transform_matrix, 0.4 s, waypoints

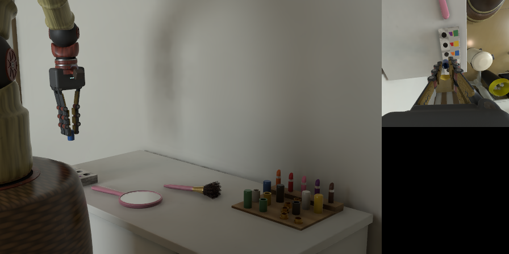R 488 492 150, 0 -1 -100, -100 8 -1, 18. Base. Camera -308 -874 477, 67 71 -21, 73 -69 -1
matrix: -0.078 -0.997 0.004 0.488 -0.997 0.078 -0.012 0.492 0.012 -0.005 -1.000 0.150; gripper: 0.018
base: 0.000 0.000 0.000

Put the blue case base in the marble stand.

matrix: -0.143 -0.990 0.001 0.483 -0.990 0.143 -0.007 0.489 0.007 -0.002 -1.000 0.080; gripper: 0.008
